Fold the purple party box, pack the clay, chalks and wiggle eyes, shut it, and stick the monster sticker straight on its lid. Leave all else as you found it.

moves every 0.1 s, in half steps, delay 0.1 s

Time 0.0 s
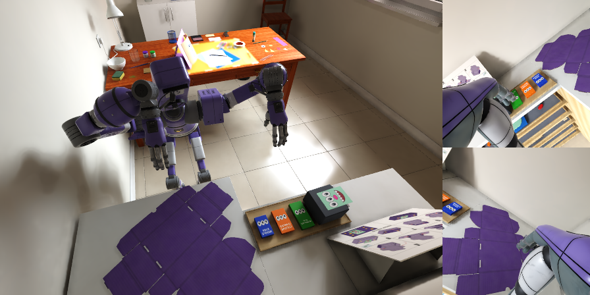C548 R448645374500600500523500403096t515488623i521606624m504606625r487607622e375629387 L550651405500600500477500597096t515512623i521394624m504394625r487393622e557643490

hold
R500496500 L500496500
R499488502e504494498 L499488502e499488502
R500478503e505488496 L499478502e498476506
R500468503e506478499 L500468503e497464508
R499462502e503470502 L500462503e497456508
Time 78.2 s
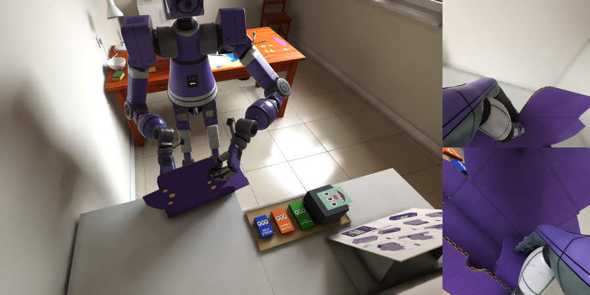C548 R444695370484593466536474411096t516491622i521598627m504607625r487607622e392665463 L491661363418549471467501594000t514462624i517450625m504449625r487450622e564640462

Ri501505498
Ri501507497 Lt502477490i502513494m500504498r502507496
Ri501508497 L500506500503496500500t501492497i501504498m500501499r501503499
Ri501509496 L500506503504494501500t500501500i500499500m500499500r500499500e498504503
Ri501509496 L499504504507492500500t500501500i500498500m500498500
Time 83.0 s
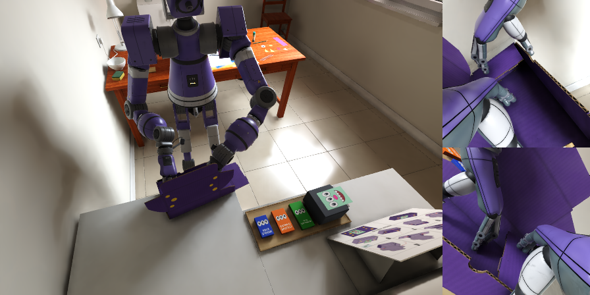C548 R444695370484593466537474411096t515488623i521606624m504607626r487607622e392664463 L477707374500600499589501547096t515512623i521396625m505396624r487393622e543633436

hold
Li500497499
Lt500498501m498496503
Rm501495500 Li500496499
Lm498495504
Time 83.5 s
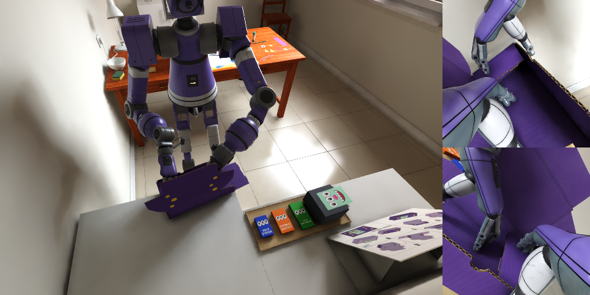C548 R444695370484593466537474411096t515488623i521606624m504607626r487607622e392665463 L476707374499600498588502547096t515514622i521394624m505397623r487393622e543634437

Lt501497501m498494504
Li500499500m498493504
Lt501497501i500499500m497490503
hold
R492502497503488500500 Lt500497501i500501500m497489502
R481502496506464499500m500496501
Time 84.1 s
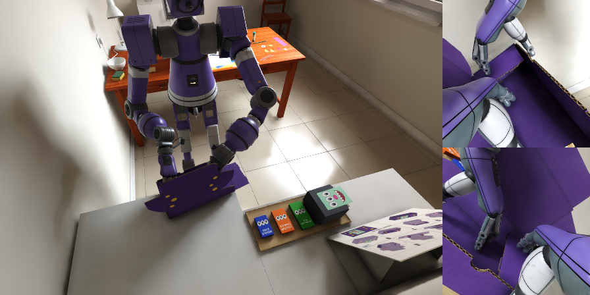C548 R444695371484593466537474411096t515488623i521606624m504606625r487607622e392665463 L476707374498600497589503546096t515513623i521394624m505397625r487393622e544634437

R472502497507446500500 Lm496489501
R470502500510442500500
R471502499510442497500 Lm496488500
R476504492509446494500m501496501
R479504485508452493500e442400427 Lm495487500
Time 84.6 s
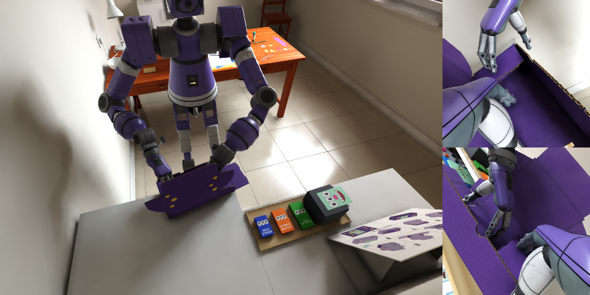C548 R439695372499594467573478435096t515488623i521606624m504606625r487607622e367648453 L477707374498600497589503546096t515512623i521399626m505397626r487393622e544634437

R480502480506460495500e461408432 Lm495487499
R480504480505466496500e481436449 Lm495486499
R484504481504470495500m500497501e499474472
R487506478506464495500m500497501e517510483 Lm495485499
R502502497500508500500e498502503 L499502494500500500500m494486499r500501500
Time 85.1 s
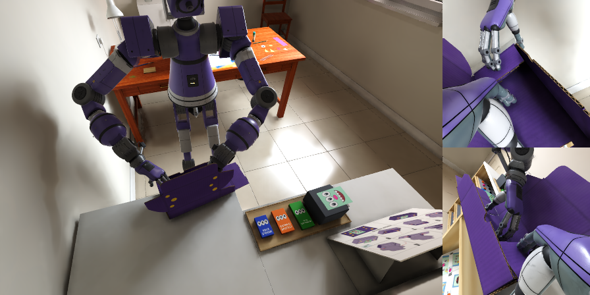C548 R435696369515595473590476465096t515488623i521606624m505606625r487607622e359630439 L477707374498600497589503546096t515511623i521399626m505396626r487393622e544634437

R508502506498524503500
L498504496m501502500
Lm504508501
Rm499497500 L500504500t499497501m504509501
Rm499498500 Lm502508500
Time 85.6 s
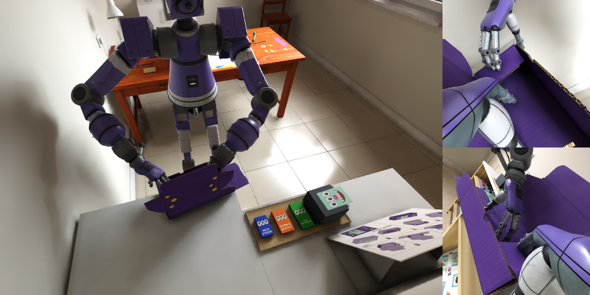C548 R435695369513595473589477462096t515488623i521606624m505605626r487607622e358630439 L476707374498600496589504546096t516512623i521399626m502387625r487394622e545634437

hold
Rm499499500
hold
hold
Rm499500500
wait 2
Lt499498500
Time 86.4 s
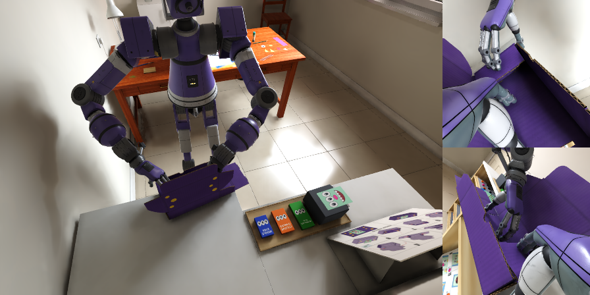C548 R435695369513595473589477462096t515488623i521606624m503605625r487607622e359630439 L477707374498600497589503546096t516511623i521399626m503395625r487394622e544634437

hold
Rm501500500
Lt499498500
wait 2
Rm500500501 Lt499497501m501500500
hold
Lt499496501
Lt499496500
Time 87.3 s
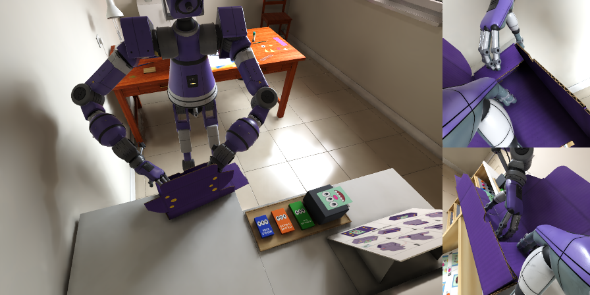C548 R435695369513595473589476462096t515488623i521606624m504606626r487607622e359630439 L477707374498600497589503546096t515511623i521399626m504395625r487394622e545634437

hold
hold
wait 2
Rm500500499 Lt500498501
hold
hold
